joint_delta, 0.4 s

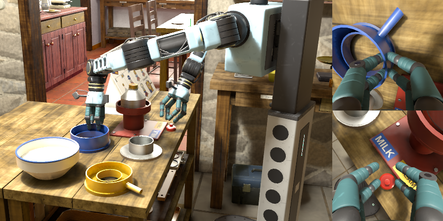R joints 82 11 -119 107 -132 36 -48, 343 120 60, 13 53 -84, 97 -24 1, 28, tips 18 -23 131, 19 22 131, -19 22 131, -19 -22 131. L joints 71 42 -92 66 -107 83 -36, 528 353 50, -11 23 -97, 43 -86 -26, 0, tips 19 5 129, 19 -7 131, -19 -7 131, -19 6 130. Torso joints 693. Base. Camera -511 1436 631, 52 -79 -33, -83 -56 2

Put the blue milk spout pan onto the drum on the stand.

R500500500500499500500499t500500500i500500500m500500500r500500500 L513509503519502519506500t500473481i500541462m500542461r500460464 B500500500
